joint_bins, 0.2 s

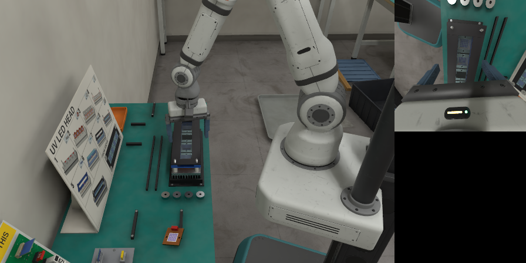R joints -4 22 134 1 24 62, 426 23 920, -1 0 -100, 86 52 -1, 104. Torso joints 541. Base. Camera 86 811 1600, 29 -74 -61, -93 -36 -1

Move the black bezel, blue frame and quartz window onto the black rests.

139 136 122 130 125 137 241 128 128 128 128
